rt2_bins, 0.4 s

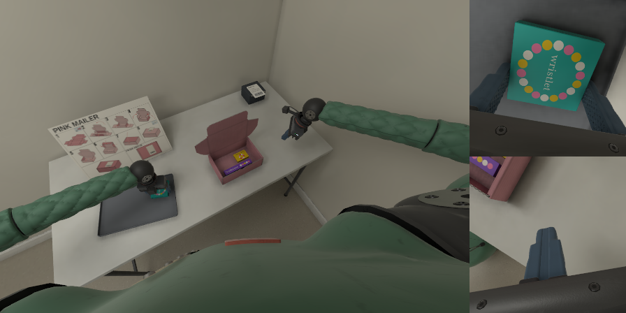R 616 -377 159, 17 30 -94, 88 -48 0, 0. L 539 254 19, 0 0 -100, -8 -100 0, 79. Base. Camera 128 -18 880, 51 -12 -85, -23 -97 0

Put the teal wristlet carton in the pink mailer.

0 128 128 128 128 128 128 255 128 126 160 128 128 129 77 128 128 128
